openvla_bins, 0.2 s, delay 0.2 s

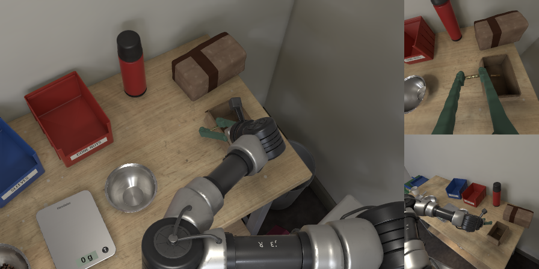R 28 -18 1286, -40 -11 91, 82 -48 30, 36. Camera 1271, 4 -47 -88

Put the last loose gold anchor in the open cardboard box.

144 122 140 130 129 132 0
